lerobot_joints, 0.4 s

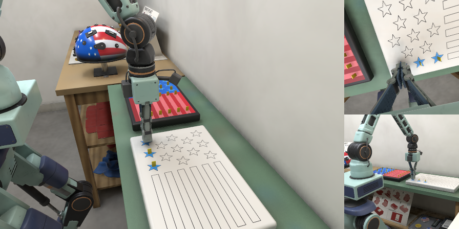R joints 8 25 -12 122 9 34 -27, 410 -125 58, 0 0 -100, 1 -100 0, 0. Torso joints 343. Base. Camera 331 -677 442, 23 84 -50, 96 -27 -1
{"j1.pos": 8.0, "j2.pos": 24.9, "j3.pos": -11.9, "j4.pos": 122.2, "j5.pos": 9.2, "j6.pos": 33.9, "j7.pos": -26.7, "grip.pos": 0, "t1.pos": 342.8, "forward.pos": 0.0, "left.pos": 0.0, "turn_left.pos": 0.0}

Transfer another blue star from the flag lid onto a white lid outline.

{"j1.pos": 8.1, "j2.pos": 25.2, "j3.pos": -11.7, "j4.pos": 122.4, "j5.pos": 9.3, "j6.pos": 33.3, "j7.pos": -27.1, "grip.pos": 17, "t1.pos": 342.6, "forward.pos": 0.0, "left.pos": 0.0, "turn_left.pos": 0.0}
